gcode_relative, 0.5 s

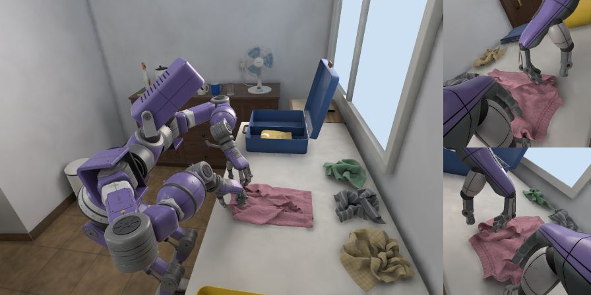R 419 -53 54, -2 13 -99, 82 57 5, 36, tips 15 22 124, 21 72 125, 4 72 125, -13 72 122. L 419 64 53, -2 -13 -99, -82 57 -6, 36, tips 15 -21 124, 21 -72 125, 4 -72 125, -12 -73 121. Base. Camera 589 -750 690, -23 84 -49, 97 22 -7

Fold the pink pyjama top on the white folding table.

T1 G91 G1 X2.6 Y-33.1 Z67.3 A-6.0 B2.6 C0.4 S36.1
T2 G91 G1 X21.4 Y41.6 Z67.9 A6.2 B2.5 C0.3 S36.7
